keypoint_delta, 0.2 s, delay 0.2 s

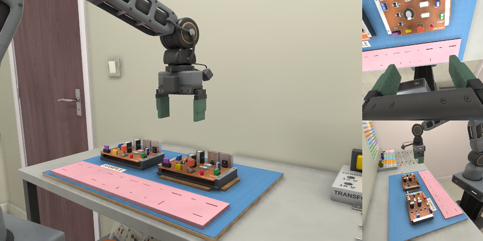R -2 102 688, 0 100 0, 83 0 -56, 94. Base. Camera 306, 0 17 99, 100 1 0

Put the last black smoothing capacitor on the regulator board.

R500500498501499504495500496 B500500500
